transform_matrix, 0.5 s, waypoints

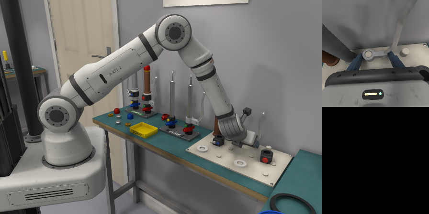R 743 67 16, 63 47 -62, 60 -80 -1, 77. Camera 223 -719 499, 18 92 -35, 98 -20 0
matrix: 0.499 0.600 0.626 0.743 0.368 -0.800 0.473 0.067 0.785 -0.005 -0.620 0.016; gripper: 0.077

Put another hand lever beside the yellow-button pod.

matrix: 0.498 0.600 0.626 0.743 0.368 -0.800 0.473 0.067 0.785 -0.005 -0.620 0.026; gripper: 0.061
